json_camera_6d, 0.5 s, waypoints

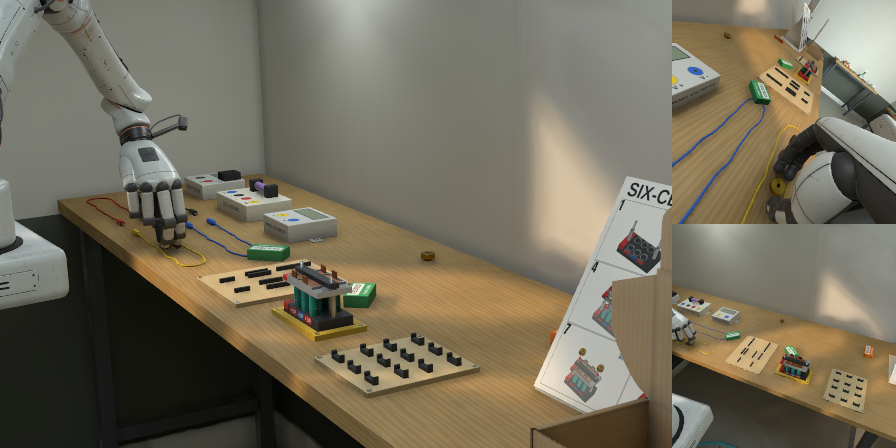R -339 24 2233, 4 97 24, 44 20 -87, 35, tips 21 38 177, 34 94 178, 9 94 178, -14 57 94, -30 55 85. Camera 567, -3 -97 -24
{"arm": {"position": [-0.339, 0.024, 2.233], "rotation": [0.896, -0.140, 0.421, 0.442, 0.201, -0.874], "gripper": 0.035, "thumb": [0.021, 0.038, 0.177], "index": [0.034, 0.094, 0.178], "middle": [0.009, 0.094, 0.178], "ring": [-0.014, 0.057, 0.094], "little": [-0.030, 0.055, 0.085]}}

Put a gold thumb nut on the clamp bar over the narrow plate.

{"arm": {"position": [-0.339, 0.028, 2.234], "rotation": [0.896, -0.140, 0.422, 0.443, 0.202, -0.873], "gripper": 0.025, "thumb": [0.021, 0.043, 0.176], "index": [0.034, 0.089, 0.178], "middle": [0.009, 0.090, 0.178], "ring": [-0.014, 0.057, 0.093], "little": [-0.030, 0.056, 0.084]}}
